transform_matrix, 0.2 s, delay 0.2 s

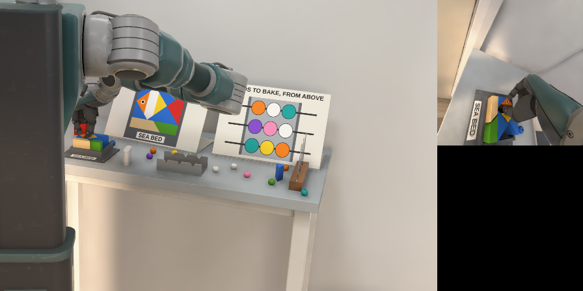R 570 -33 46, 6 3 -100, 69 72 6, 4, tips 15 33 124, 16 60 126, 7 45 63, -10 42 56, -22 42 51. Base. Camera -1081 -189 606, 94 -12 -33, -11 -99 6
matrix: -0.725 0.686 0.063 0.570 0.689 0.725 0.030 -0.033 -0.025 0.065 -0.998 0.046; gripper: 0.004; thumb: 0.015 0.033 0.124; index: 0.016 0.060 0.126; middle: 0.007 0.045 0.063; ring: -0.010 0.042 0.056; little: -0.022 0.042 0.051
base: 0.000 0.000 0.000

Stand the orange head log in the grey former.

matrix: -0.725 0.686 0.064 0.570 0.689 0.725 0.030 -0.033 -0.026 0.066 -0.997 0.055; gripper: 0.006; middle: 0.007 0.045 0.064; ring: -0.011 0.042 0.057; little: -0.022 0.041 0.052
